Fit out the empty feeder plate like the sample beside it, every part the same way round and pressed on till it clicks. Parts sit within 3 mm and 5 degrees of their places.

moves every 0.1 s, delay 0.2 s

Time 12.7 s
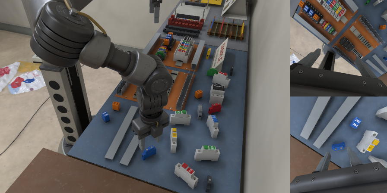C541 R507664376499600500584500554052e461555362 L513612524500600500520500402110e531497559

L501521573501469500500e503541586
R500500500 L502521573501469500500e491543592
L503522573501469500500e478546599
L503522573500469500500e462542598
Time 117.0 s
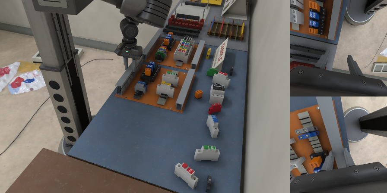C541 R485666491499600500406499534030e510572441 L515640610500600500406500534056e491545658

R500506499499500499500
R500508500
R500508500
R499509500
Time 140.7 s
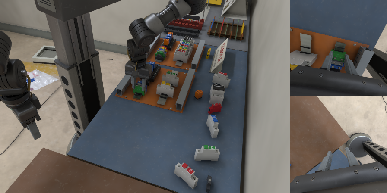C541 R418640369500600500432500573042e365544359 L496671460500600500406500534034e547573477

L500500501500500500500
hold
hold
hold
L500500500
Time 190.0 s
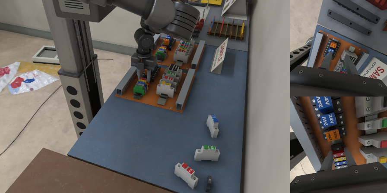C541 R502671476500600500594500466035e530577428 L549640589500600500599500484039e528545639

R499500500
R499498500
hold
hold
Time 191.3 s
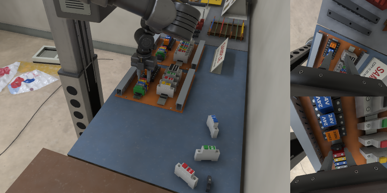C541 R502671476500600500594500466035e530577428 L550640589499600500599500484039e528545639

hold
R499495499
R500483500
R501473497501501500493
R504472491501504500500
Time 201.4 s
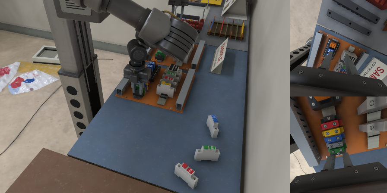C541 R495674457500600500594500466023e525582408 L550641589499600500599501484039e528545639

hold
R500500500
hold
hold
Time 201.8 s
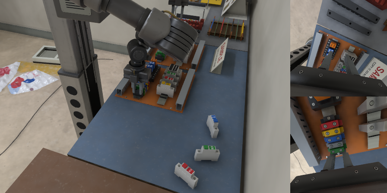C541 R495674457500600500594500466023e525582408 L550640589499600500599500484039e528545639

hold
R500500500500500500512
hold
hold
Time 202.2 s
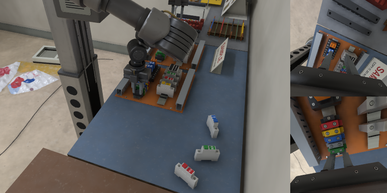C541 R495674457500600500594500466023e525582408 L550640589499600500599500484039e528545639

hold
R500499500
R500495500
R500487500
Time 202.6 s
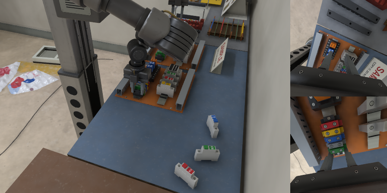C541 R495674457500600500594500466035e525582408 L550640589499600500599500484039e528545639

R500473499
R503466497500497500526
R510470493500492500500
R519481487500485501500
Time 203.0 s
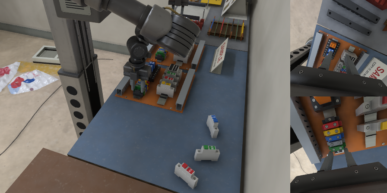C541 R495668457500600500594500466035e527578409 L550640589499600500599500484039e528545639

R531491478500477501500
R541498470500469500500e489478455
R550500464500462500500
R555500462500457500500
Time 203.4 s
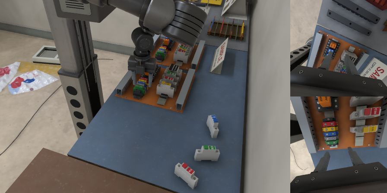C541 R500660454500600500598500480058e529568402 L550641589499600499599500484039e528545639

R559499460500454500500
R561499458500452499500e490476475
R563498457501450499500
R566498455501448500500
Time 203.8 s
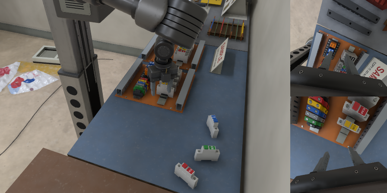C541 R523660438499600500592501538061e523559386 L550640589500600500599500484039e528545639

R566498455500449500500e500488498
R562498457500451499500e505494505
R554498463500457499500
R545498469500464499500
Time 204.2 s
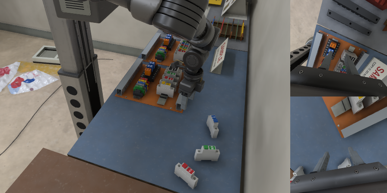C541 R548659421499600500548500588061e522551381 L550640589500600500599500484039e528545639

R532498479500474499500e507500511
R519499487499483499500e503505506
R509500493499491500500
R504500496
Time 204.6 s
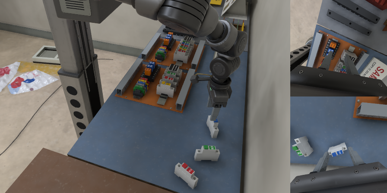C541 R567658408500600500500500600061e525550385 L550640589499600500599500484039e528545639

R502500498500499500500
hold
hold
R500501501
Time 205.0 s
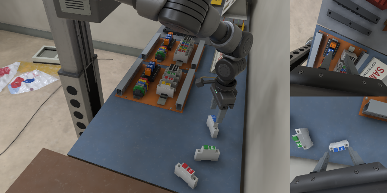C541 R570658406499600500492500600061e525551387 L550640589499600500599500484039e528545639

R500504500
R500509500500499500500
R500518500
R500525501
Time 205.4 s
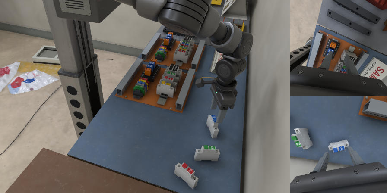C541 R570659406500600500492500600061e525551387 L550640589499600500599500484039e528545639

R500523500
R500515500500500499471
R500507500
hold
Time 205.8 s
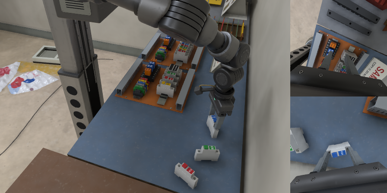C541 R570667406500600500491500600061e526558390 L550640589499600500599500484039e528545639

hold
hold
hold
R500499500
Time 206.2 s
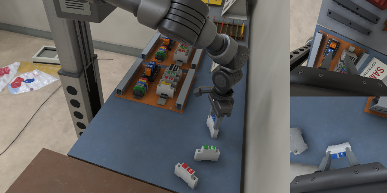C541 R570669406500600500491500600044e525559390 L550640589500600500599500484039e528545639

R500496500
R499489501
R497472505500504500500
R494455511500509500500
R488445522500518500500
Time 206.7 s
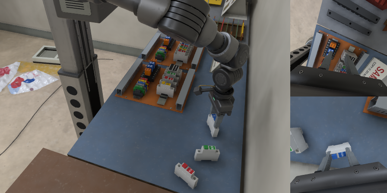C541 R570666407500600500491500600044e525558389 L550640589499600500599500484039e528545639

R481447534500528501500
R474464547500539501500e502485501
R469482557500548501500e505503509
R465496564501553500500e509518517
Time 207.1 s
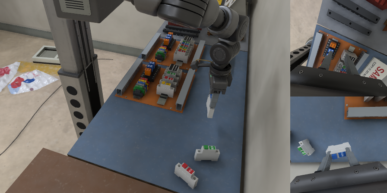C541 R565646416501600500520500598044e524546384 L550640589499600500599500484039e528545639

R464499567501556500500
R465499564501554500500
R466500562500552501500
R468500560500551501500e517507543
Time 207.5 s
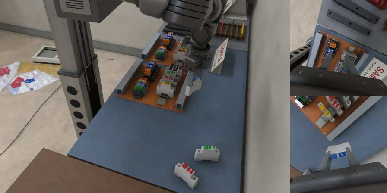C541 R551644441501600500579499561044e527550389 L550640589499600500599500484039e528545639

R470500557500548500500e519488550
R472500551500544500500e517479551
R477503540500536500500e512484544
R483506529501526501500
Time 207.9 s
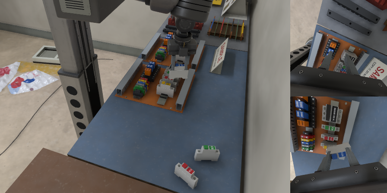C541 R538644464501600500600499498044e533553406 L550640589499600500599500484039e528545639

R490509516501515500500
R496509506500507500500
R499508501500503500500
hold
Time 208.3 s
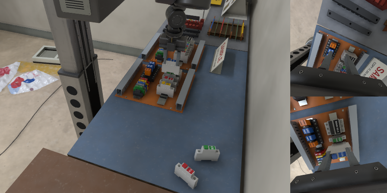C541 R532647475500600500595499468044e536551420 L550640589499600499599500484039e528545639

hold
hold
hold
hold
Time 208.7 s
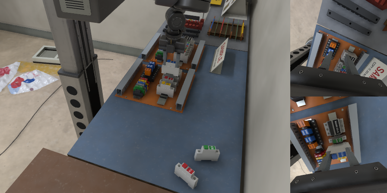C541 R532648475500600500594500466044e536553421 L550640589499600500599500484039e528545639

hold
R500504499
R500508499
R499512499
R499515500
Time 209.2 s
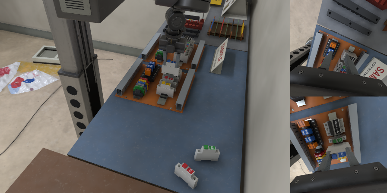C541 R532648475500600500594500466044e536553421 L550640589499600500599500484039e528545639

R500523500
R500530500
R499528500
R500521500
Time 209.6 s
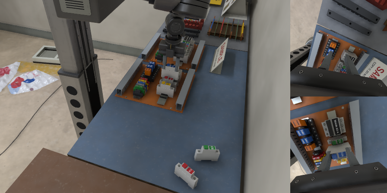C541 R532655475500600500594500466044e535558421 L550640589499600500599500484039e528545639

R500513500
R500509500
R499508500e499504501
R499508500e499504501
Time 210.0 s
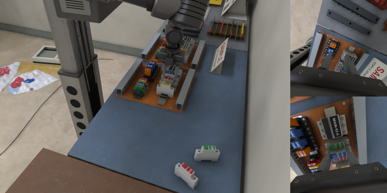C541 R532664475500600500594500466044e534565422 L550640589499600500599500484039e528545639

R500509500e499505502
R500510500e499505503
R500511500e498507502
R500513500
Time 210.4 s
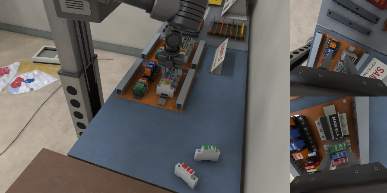C541 R532667475500600500594500466044e533567422 L550640589499600500599500484039e528545639

R500514500
R500513500
R500506500
R500499500
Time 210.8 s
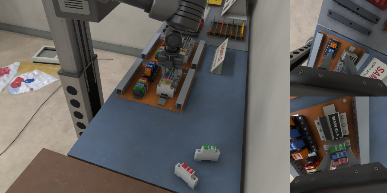C541 R532667475500600500594500466044e533567423 L549640589500600500599500484039e528545639

R500498500
R500497500
hold
hold
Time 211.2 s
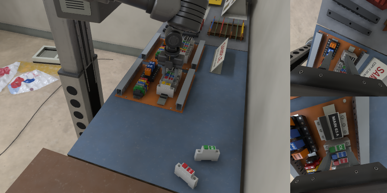C541 R532667475500600500594500466044e533567422 L550641589499600500599501484039e528545639

hold
R500500500
hold
hold
hold
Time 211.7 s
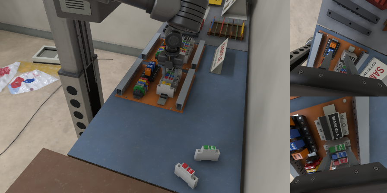C541 R532667475500600500594500466044e533567422 L550640589499600500599500484039e528545639

R500500500500500500512
hold
hold
hold
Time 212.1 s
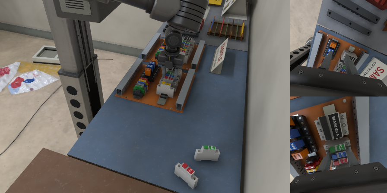C541 R532667475500600500594500466050e533567422 L550640589499600500599500484039e528545639

hold
R500498500
R500491500
R500478500
R500470497500500500505
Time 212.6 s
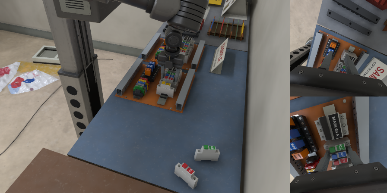C541 R532667475500600500594500466056e533567422 L550640589499600500599500484039e528545639

R502473491500499500500
R504482480500498500500
R508492467500497500500
R511498454500496500500
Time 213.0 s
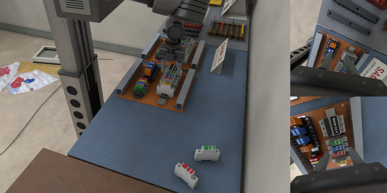C541 R533657473500600500594500467061e535560420 L550640589499600499599500484039e528545639

R514500439500494500500e487487447
R516500429500493500500e482485442
R519500421500492500500e476484438
R519500419500492500500e472486441
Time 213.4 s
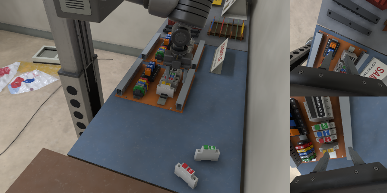C541 R538656453500600500596500473061e532556405 L550640589499600499599500484039e528545639

R520501416500492500500e469487445
R520502415500492500500e470488454
R520502415500492500500e470493460
R520503417500492500500e471502466
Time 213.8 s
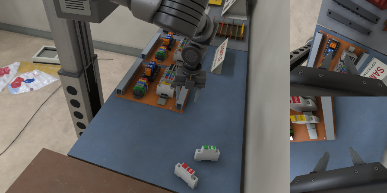C541 R545656421500600500599500484061e522550381 L550640589499600500599500484039e528545639

R518504424500492500500
R516503432499493500500
R514502444499494499500
R510503458499496499500
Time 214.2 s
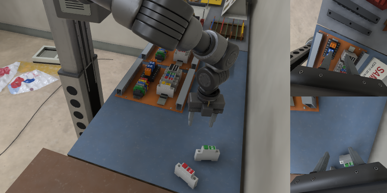C541 R553657390500600501600500494061e511550368 L550640588500600500599500484039e528545639

R507502473499497500500
R504501486
R502500493500499500500
hold
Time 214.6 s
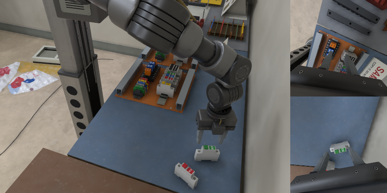C541 R557658374500600500600500500061e509551365 L550640589500600500599500484039e528545639

R500500498
R500500500
hold
hold
hold
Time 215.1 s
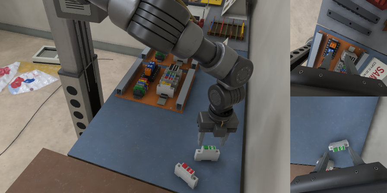C541 R558658373500600500600500500061e509551366 L550640589499600500599500484039e528545639

R500504500
R500509500
R499519500
R500525500
R500523500
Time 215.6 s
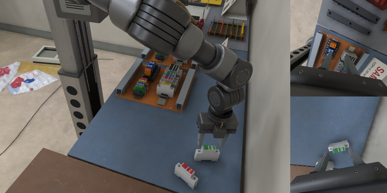C541 R558660373500600500600500500061e509552366 L550640589499600500599500484039e528545639

R500515500500500500471
R500507500
hold
hold
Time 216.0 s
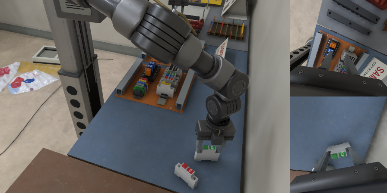C541 R558668373499600500600501500061e511558369 L550640589499600500599500484039e528545639

hold
hold
R500498499
R500493500
R499485501
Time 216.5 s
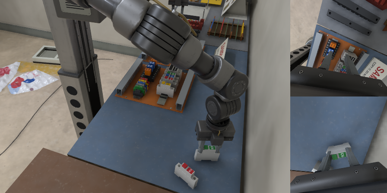C541 R558669373500600500600500500044e511559369 L550640589499600500599500484039e528545639

R498467508500501499500e496473490
R495450516500502500500
R491444529500503500500
R486452541500504501500
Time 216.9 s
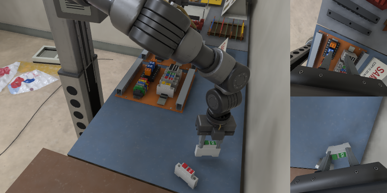C541 R557660375501600500600499499044e510554367 L550640588499600500599501484039e528545639

R482470556500506501500
R480486568500507501500e512494512
R477497577500508500500e521502520
R476499581501509500500e527505528
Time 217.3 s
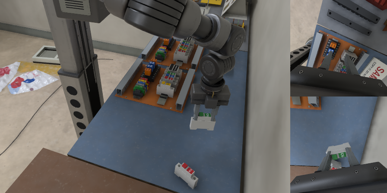C541 R552645389500600500600500494044e508542364 L549640589499600500599500484039e528545639

R474500584501509500500e532508538
R474501583501509501500
R475500581500509501500
R476500579500509500500
